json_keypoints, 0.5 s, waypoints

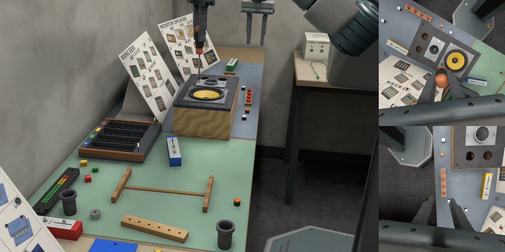R 444 -382 1032, 0 0 -100, 100 0 0, 46. L 586 -73 1103, 0 0 -100, -72 69 0, 29. Base. Camera 97 1354 1451, 31 -85 -42, -94 -35 1
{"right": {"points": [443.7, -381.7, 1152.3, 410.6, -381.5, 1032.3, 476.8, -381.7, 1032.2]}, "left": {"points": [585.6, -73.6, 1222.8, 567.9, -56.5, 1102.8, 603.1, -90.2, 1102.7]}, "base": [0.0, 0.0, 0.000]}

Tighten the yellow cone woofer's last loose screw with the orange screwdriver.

{"right": {"points": [443.5, -381.8, 1152.1, 410.6, -381.2, 1032.1, 476.8, -381.4, 1032.2]}, "left": {"points": [606.3, -69.8, 1209.1, 597.2, -71.4, 1089.0, 616.9, -68.2, 1089.1]}, "base": [0.3, -0.4, 0.000]}
